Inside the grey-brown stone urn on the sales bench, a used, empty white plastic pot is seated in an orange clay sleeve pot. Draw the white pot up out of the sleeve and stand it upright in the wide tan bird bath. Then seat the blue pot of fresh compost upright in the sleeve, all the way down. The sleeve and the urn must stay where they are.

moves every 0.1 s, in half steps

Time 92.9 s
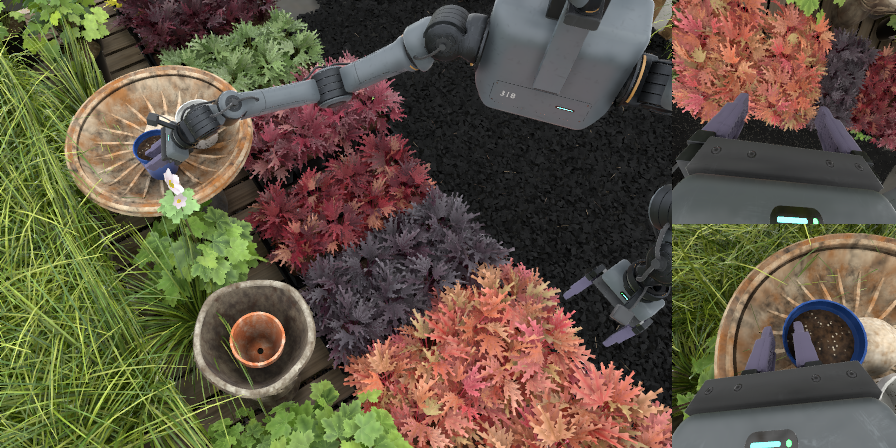C560 R379807477425566495485490598021e498787522 L617751347473596495444488582094e688684408

hold
hold
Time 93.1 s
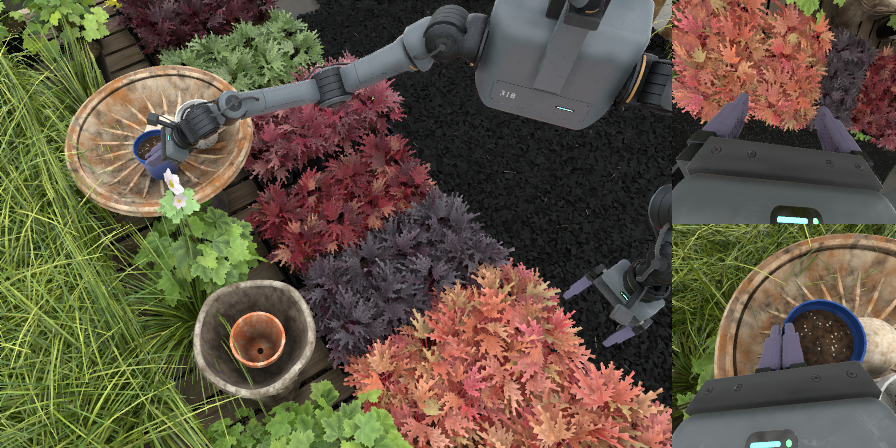C560 R379807477425566495485490598006e498787522 L617751347473596495444488582094e688684408

R500496500
R500476500
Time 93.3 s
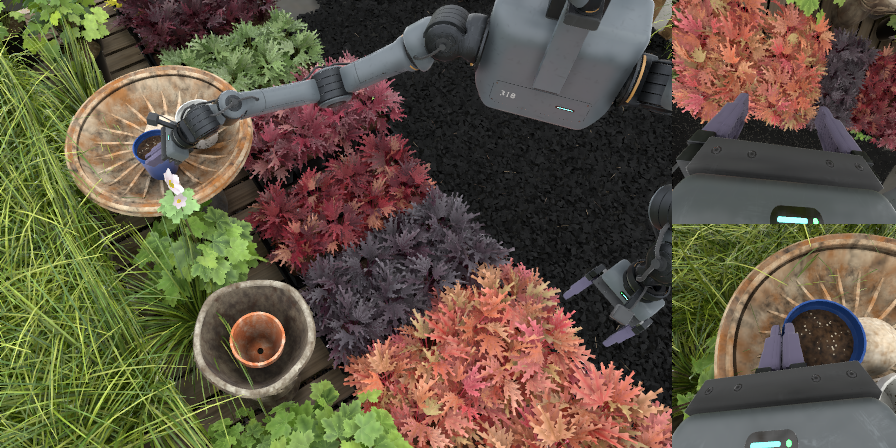C560 R379807477425566495485490598006e498787522 L617751347473596495444488582094e688684408

R500448500
R499416497e489484483
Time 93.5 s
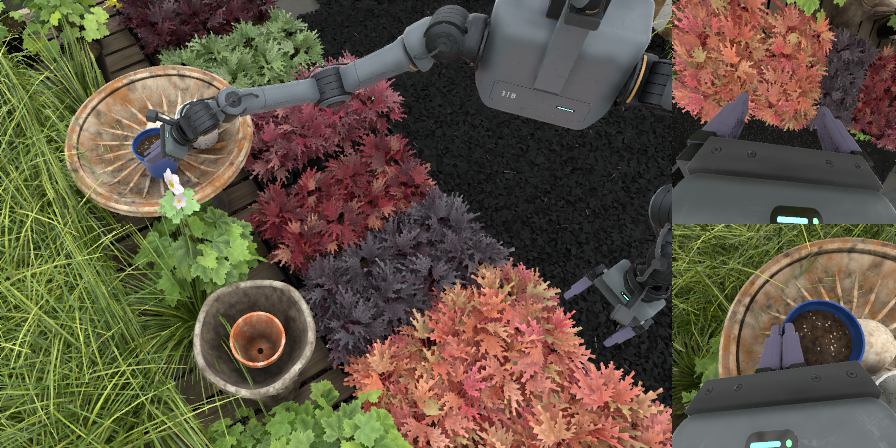C560 R380803477425566495485491598006e498786522 L617751347473596495444488582094e688684408

R506400496
R533412491502496501500
